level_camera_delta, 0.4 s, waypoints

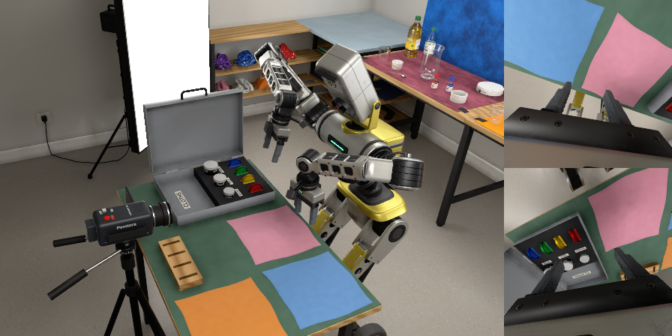R 93 895 1506, -21 98 -6, 28 0 -96, 93. L 198 962 1227, 3 100 4, -59 -1 81, 60. Base. Camera 1130, 2 54 84, 100 -3 0

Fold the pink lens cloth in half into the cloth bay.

R495526476500537499493 L486521504503449497500 B500500500
